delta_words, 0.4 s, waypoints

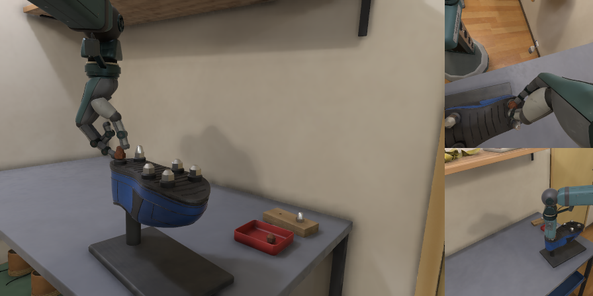R -200 112 598, 59 80 -10, -79 60 14, 7, tips 16 31 125, 15 62 126, 6 44 70. Base. Camera 328, 1 17 98, 100 -4 0

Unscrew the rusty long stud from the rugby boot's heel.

R right 2 down 1 near 6 ccw 50 close 7t500510498i502488496m500500497
